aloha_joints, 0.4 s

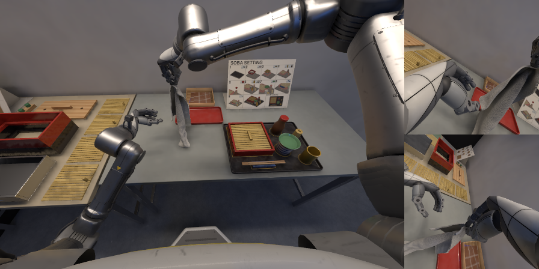R joints 106 40 -93 105 70 -43 40, 667 83 1153, 23 -7 -97, 52 85 6, 0, tips 18 44 133, 25 60 135, 6 55 133, -11 54 131. L joints 8 25 -20 130 4 -61 97, 615 179 1010, 52 -73 -46, -82 -58 0, 36, tips 14 -25 134, 25 -76 135, 6 -77 135, -11 -77 131. Torso joints 757. Base. Head -3 50. Camera 132 -3 1451, 64 -3 -77, -5 -100 0
[0.145, 0.432, -0.344, 2.260, 0.077, -1.058, 1.693, 0.35, 0.014, -0.025, 0.134, 0.025, -0.076, 0.135, 0.006, -0.077, 0.135, -0.011, -0.077, 0.131, 1.849, 0.706, -1.620, 1.838, 1.216, -0.758, 0.692, 0.00, 0.018, 0.044, 0.133, 0.025, 0.060, 0.135, 0.006, 0.055, 0.133, -0.011, 0.054, 0.131, 0.757, 0.000, 0.000, 0.000, -0.051, 0.873]

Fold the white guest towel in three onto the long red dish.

[0.145, 0.432, -0.344, 2.260, 0.077, -1.057, 1.693, 0.35, 0.014, -0.024, 0.134, 0.025, -0.077, 0.136, 0.006, -0.078, 0.135, -0.011, -0.078, 0.131, 1.849, 0.705, -1.620, 1.838, 1.217, -0.758, 0.692, 0.00, 0.019, 0.059, 0.127, 0.023, 0.049, 0.131, 0.006, 0.055, 0.133, -0.011, 0.054, 0.131, 0.757, 0.000, 0.000, 0.000, -0.050, 0.873]
